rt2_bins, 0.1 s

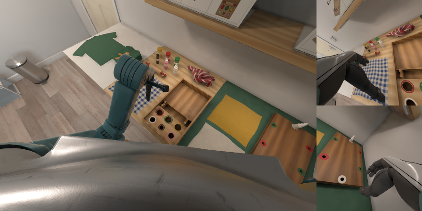R 76 -582 130, 1 -12 -99, 35 -93 12, 44, tips 15 17 125, 24 76 125, 7 77 126. L 403 73 237, 0 0 -100, -100 0 0, 96, tips 15 12 123, 21 -106 124, 4 -106 125. Base. Camera 115 6 629, 45 4 -89, 10 -100 0

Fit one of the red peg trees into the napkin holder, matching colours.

0 112 138 128 130 130 126 137 128 128 128 128 128 128 128 128 128 128 128 128 128 128 128 0 128 128 128 128 128 128 128 128 128 128 128 128
